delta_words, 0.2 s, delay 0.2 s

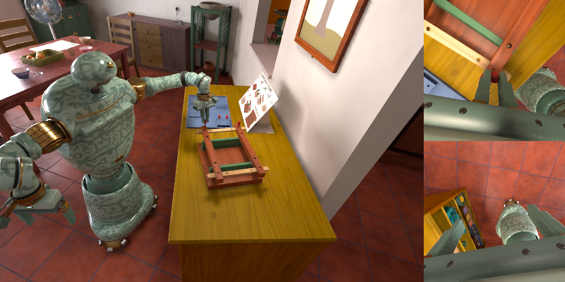R -442 621 339, 0 100 0, -100 0 -5, 110. L 5 662 968, 11 98 -18, -84 0 -54, 14. Base. Camera 851, 4 64 77, 100 -6 0

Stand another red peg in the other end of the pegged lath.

R right 0 L down 4 tipaway 0 close 14 B500500500
